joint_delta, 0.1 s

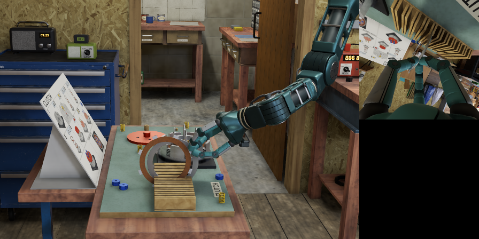R joints -52 29 52 -65 -89 -14, 554 299 128, 83 6 -55, -7 100 1, 1, tips 0 -9 152, 7 4 151, -8 5 151. Torso joints 836. Base. Camera 582 1654 597, 1 -96 -27, -100 -2 2

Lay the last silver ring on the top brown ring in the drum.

R501499502500499500521t500525483i473485479m529484476 B500500500
